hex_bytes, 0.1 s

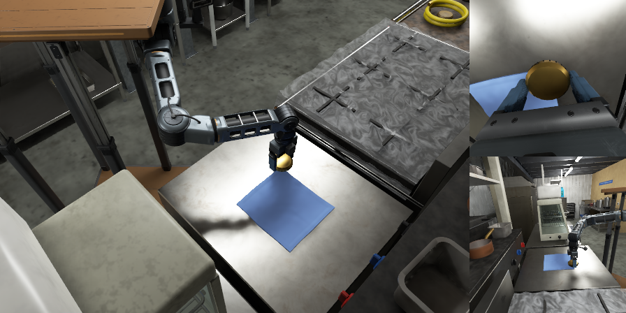R 129 1048 824, 0 100 0, 75 0 66, 83. Camera 1110, -3 78 63, 100 4 0

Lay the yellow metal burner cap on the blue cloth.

73172E803800800801416
